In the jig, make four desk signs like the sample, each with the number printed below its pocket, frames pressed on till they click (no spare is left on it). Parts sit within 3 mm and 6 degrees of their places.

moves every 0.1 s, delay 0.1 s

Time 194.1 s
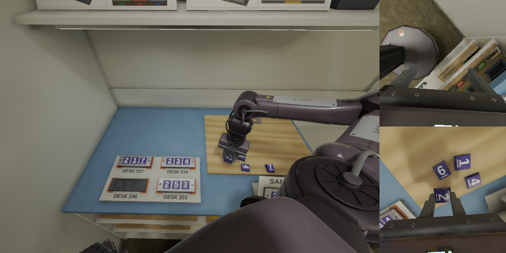C546 R540647340500600500592500461032e602554311 L447656251488599500437493578110e463618165 E466546

R442499486500472501500e457505538
R442499486500471500500
R441499487500471500500e446499534
R441499486500472501500e440489529 Le501501500
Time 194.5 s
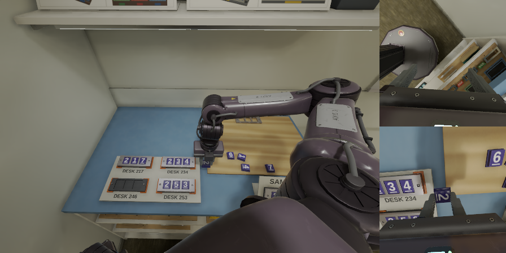C546 R514647334500600500600500505032e583557328 L447656250488599500437493578110e463618165 E466546

R442498486500472501500e438486524
R443498486500472500500e437485517
R443499486500472500500e435489510
R442499487500472501500
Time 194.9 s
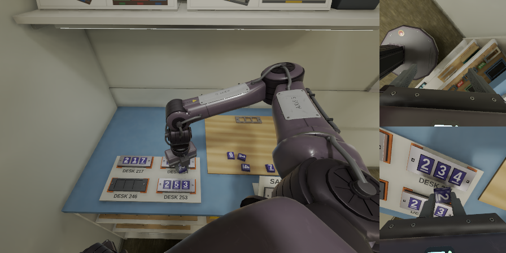C546 R488647328500600499588500547032e556551338 L448656250488599500437493578110e463618165 E466546

R442499486500471501500
R442499486500471501500
R442499487500472501500
R443499487501472501500
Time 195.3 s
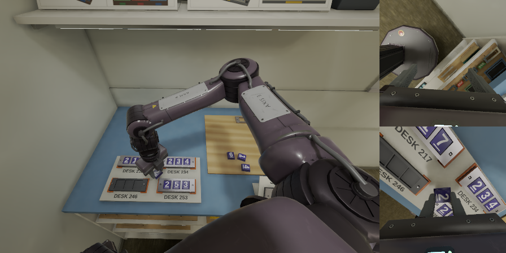C546 R463647323500600499559500581032e529550338 L448656250488599500438493578110e463618165 E466546

R444501487501472501500e443496476
R446502487500474500500
R455503489500478500500
R467505492500482501500
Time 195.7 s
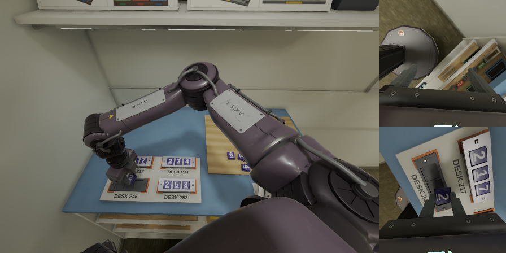C546 R437648318501600499521500598032e504549328 L448656250488599500437493578110e464618165 E466546

R480503495500489501500
R491501498500495501500
hold
R501500500
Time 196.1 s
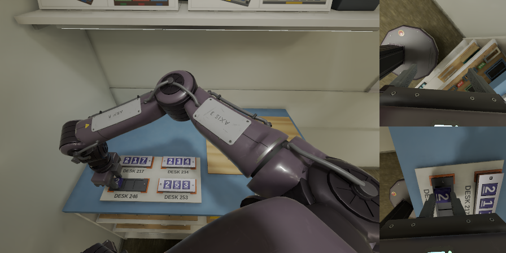C546 R427649315500600500502500600032e495550321 L448656250488599500437493578110e464618165 E466546

hold
hold
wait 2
R502499500
R503499500
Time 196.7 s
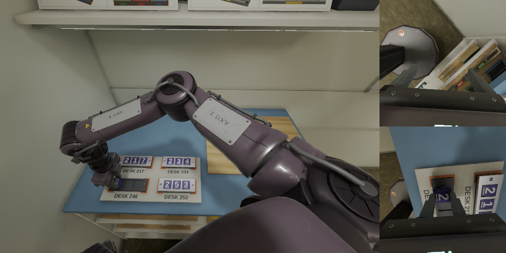C546 R427649315500600499502501600032e495551321 L448656250489599500437493578110e464618165 E466546

hold
hold
hold
R502504500501500500500
R503508500501500501500
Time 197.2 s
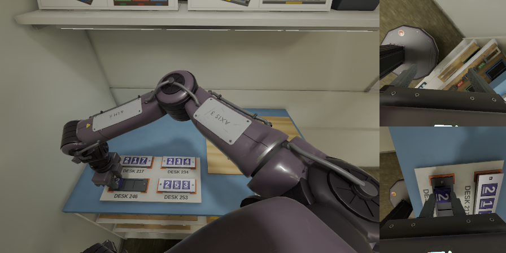C546 R427649315500600499502501600032e495550322 L448656250489599500437493578110e464618165 E466546

R502508500
R501506500
R501505499
R501505499
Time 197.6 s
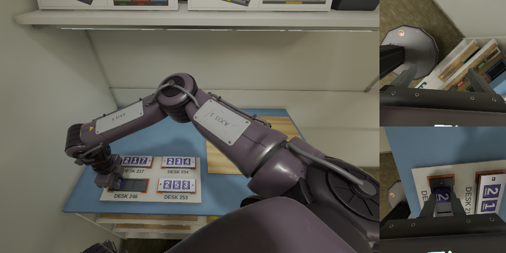C546 R428653316499600500502500600032e495552322 L448656250488599500437493578110e464618165 E466546

hold
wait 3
R502500500500500500510
R502500500500500500508
hold
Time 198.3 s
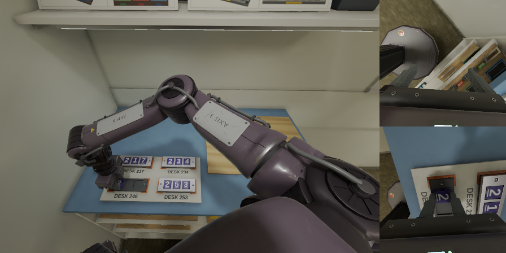C546 R428654316499600500502500600032e495553322 L448656250488599500437493578110e464618165 E466546

R501500500
hold
hold
R501498499
R501493499
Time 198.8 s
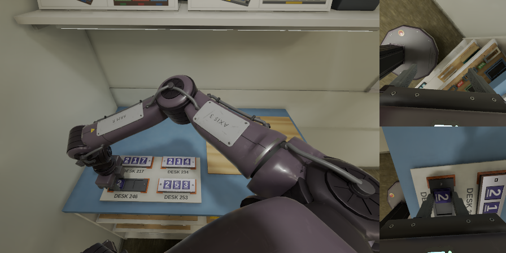C546 R428654316499600500502500600040e495553322 L448656250488599500437493578110e464618165 E466546

R502487500
R504487500500501500500
R508489500500503500504
R519490502500506500500
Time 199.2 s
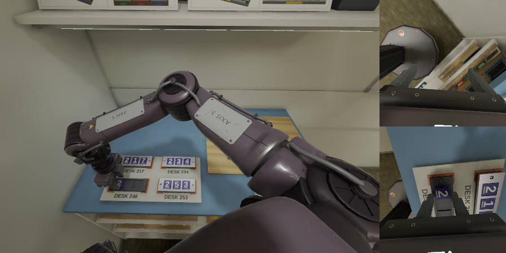C546 R428650316499600500503500600040e496551323 L448656250489599500437493578110e464618165 E466546

R531492505500511499500
R545495506500516499500
R555497507500519500500
R559498508500521500500
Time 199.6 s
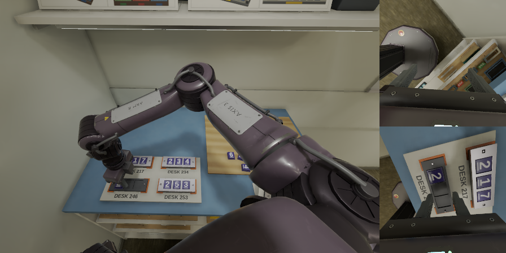C546 R441647317500600501519499598044e508549330 L448656250489599500437493578110e464618165 E466546

R560499508499521500500
R560500508499521499500e555499513
R560500508500521499500
R560499508500522500500
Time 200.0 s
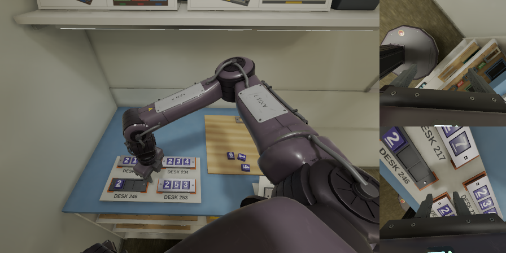C546 R467647321500600500550500587044e532549339 L448656250488599500438493578110e463618165 E466546

R560500508500522500500
R560500508500521499500
R560499508500521499500
R560499508500521499500
